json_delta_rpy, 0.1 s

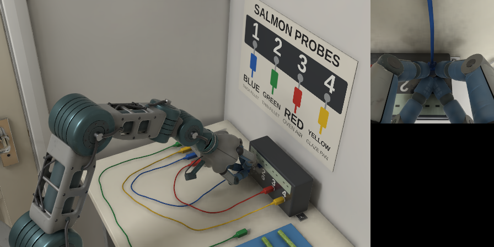R 744 -48 938, 68 -6 -73, 57 66 48, 8, tips 0 -17 156, 18 0 156, 0 10 152, -8 0 152. Camera 69 -826 1826, 43 68 -59, 85 -53 0

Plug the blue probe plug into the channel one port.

{"arm": {"position": {"x": 2.9, "y": -0.3, "z": 0.8}, "grip": 0.00}}
